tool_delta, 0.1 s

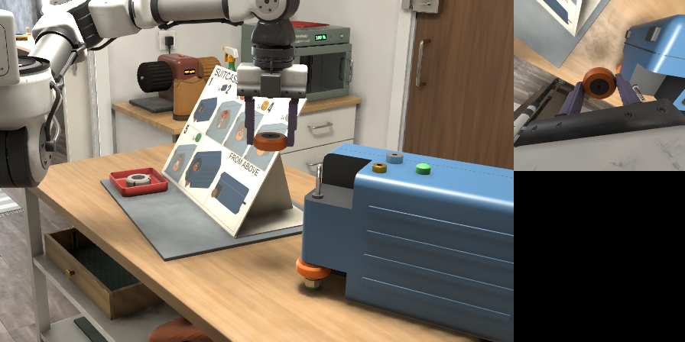R 30 280 1001, 0 100 0, 100 0 -9, 56. Camera 519, 1 32 95, 100 -2 0

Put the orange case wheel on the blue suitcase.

R467539484500500500490
